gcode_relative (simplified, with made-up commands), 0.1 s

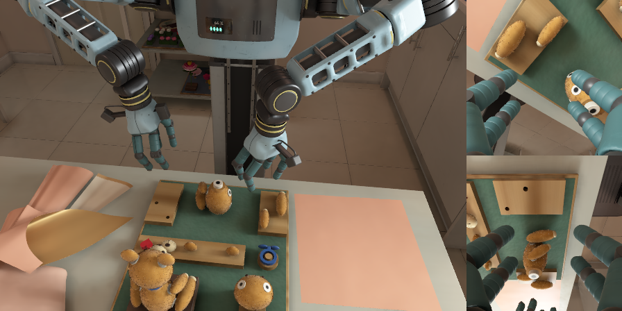R 418 -134 159, 0 21 -98, -100 0 0, 57, tips 19 -37 131, 19 37 131, -19 37 131, -19 -37 131. L 435 88 134, -4 -10 -99, 64 -76 4, 52, tips 19 34 131, 19 -34 131, -19 -34 131, -19 34 131. Base. Camera 991 93 676, -75 -8 -66, -11 99 0

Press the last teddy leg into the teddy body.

T1 G91 G1 X2.3 Y13.4 Z-3.0 A0.0 B0.0 C0.0 S57.7
T2 G91 G1 X-1.6 Y10.4 Z-2.7 A1.1 B-0.8 C-7.4 S52.3
